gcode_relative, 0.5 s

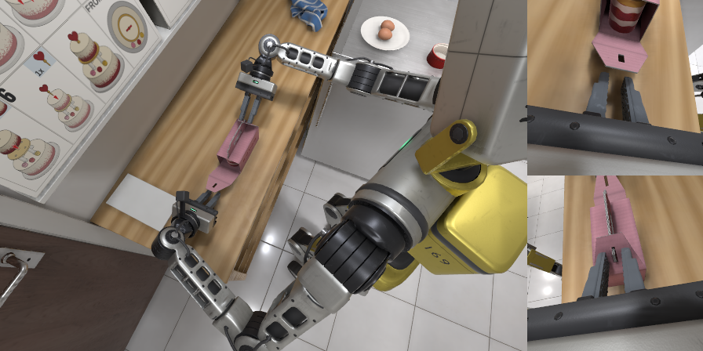R 491 77 101, -33 75 -57, 92 40 0, 18. L 393 302 32, 32 -75 -58, -92 -40 0, 18. Base. Camera 120 349 752, 28 -26 -93, -68 -73 0

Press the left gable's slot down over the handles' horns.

T2 G91 G1 X10.4 Y-24.0 Z50.5
